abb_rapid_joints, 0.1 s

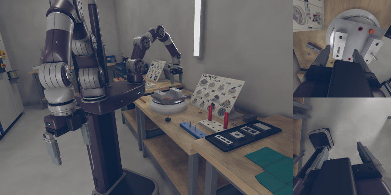R joints 54 17 19 107 0 37 -54, 269 -478 255, 0 0 -100, 0 -100 0, 94. L joints 71 25 28 85 0 41 -109, 195 593 222, 0 1 -100, -61 -79 -1, 74. Torso joints 729. Base. Camera 685 -720 537, -50 81 -30, 86 50 -6
T_ROB_R: MoveAbsJ [54.3,16.6,19.2,107.0,-0.1,37.3,-54.2], vmax, fine, tool0;
T_ROB_R: g_MoveTo 94.0;
T_ROB_L: MoveAbsJ [71.4,25.2,27.6,85.2,-0.3,41.3,-108.7], vmax, fine, tool0;
T_ROB_L: g_MoveTo 73.9;
Set_torso [728.6];
Set_base [0.0,0.0,0.0];

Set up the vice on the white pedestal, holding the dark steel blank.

T_ROB_R: MoveAbsJ [54.3,16.5,19.1,107.0,0.0,37.4,-54.3], vmax, fine, tool0;
T_ROB_L: MoveAbsJ [66.0,20.2,29.9,91.0,-0.2,38.6,-103.4], vmax, fine, tool0;
